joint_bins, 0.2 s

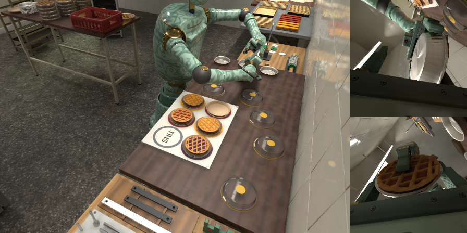R joints 89 38 -91 89 -9 49 3, 537 2 170, -5 100 5, -53 1 -85, 106. L joints 104 41 -108 100 14 40 82, 519 -1 186, 1 -100 0, 84 1 -54, 84. Torso joints 244. Base. Camera 667 -1345 790, -33 67 -66, 89 45 0

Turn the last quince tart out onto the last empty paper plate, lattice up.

139 129 110 132 158 124 172 244 146 121 107 123 152 140 174 194 128 128 128 128
